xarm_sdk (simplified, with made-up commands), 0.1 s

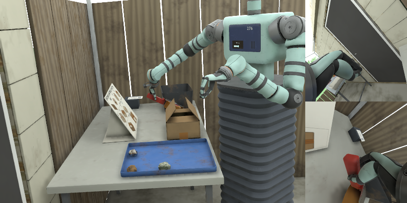R 157 -674 147, -15 6 -99, -34 -94 -1, 17, tips 13 22 104, 19 51 105, 3 52 105. L 482 125 352, 52 -9 -85, -85 -4 -52, 0, tips 10 -35 102, 18 -40 105, 4 -42 105. Base. Camera 1331 1010 660, -55 -80 -25, -81 58 -8
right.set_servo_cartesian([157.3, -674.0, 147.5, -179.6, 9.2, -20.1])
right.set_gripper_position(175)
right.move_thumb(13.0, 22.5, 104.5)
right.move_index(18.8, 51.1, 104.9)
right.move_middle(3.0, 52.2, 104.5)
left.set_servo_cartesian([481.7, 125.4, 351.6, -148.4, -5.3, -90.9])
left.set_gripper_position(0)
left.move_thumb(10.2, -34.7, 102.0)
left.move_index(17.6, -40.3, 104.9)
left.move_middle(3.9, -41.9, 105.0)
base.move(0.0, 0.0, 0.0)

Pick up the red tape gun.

right.set_servo_cartesian([133.2, -656.4, 183.3, -179.3, 11.7, -18.0])
right.set_gripper_position(21)
right.move_thumb(14.8, 47.4, 95.4)
right.move_index(17.2, 36.9, 99.7)
right.move_middle(3.4, 46.1, 101.9)
left.set_servo_cartesian([481.6, 125.8, 351.6, -148.5, -5.3, -90.9])
left.move_thumb(10.3, -35.2, 102.3)
left.move_index(18.3, -38.7, 105.1)
left.move_middle(3.1, -40.2, 104.5)
